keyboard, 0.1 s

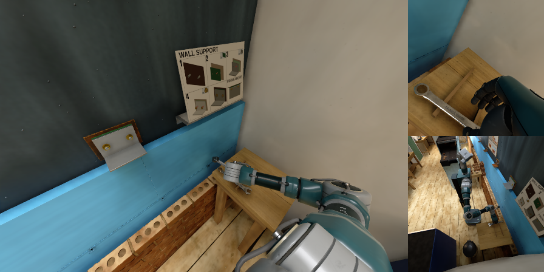R 168 657 442, -2 99 10, 64 -7 76, 39, tips 15 20 125, 22 74 126, 4 74 125, -12 75 121, -27 76 110. Base. Head -32 40. Camera 1541, 0 65 76, 100 0 0

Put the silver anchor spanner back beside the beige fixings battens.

> a1 r19 s9 i4
